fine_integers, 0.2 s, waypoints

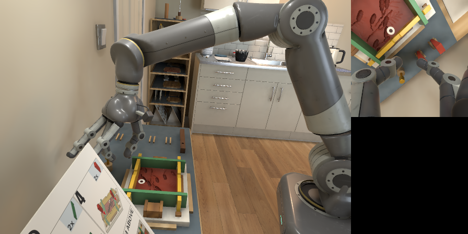R 632 144 128, 3 17 -98, 41 90 17, 28, tips 0 -27 176, 30 122 159, 0 25 178, -30 124 157. Base. Camera 327 604 488, 28 -87 -40, -94 -34 8
63242,14361,12781,-6557,-30549,-2728,2834,0,-2687,17566,3034,12233,15915,0,2477,17785,-3035,12417,15731,0,0,0

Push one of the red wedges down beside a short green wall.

64227,15076,12666,-4122,-31199,-2659,2887,0,-2700,17561,3034,12583,15572,0,2489,17770,-3034,12353,15788,-23,1,9
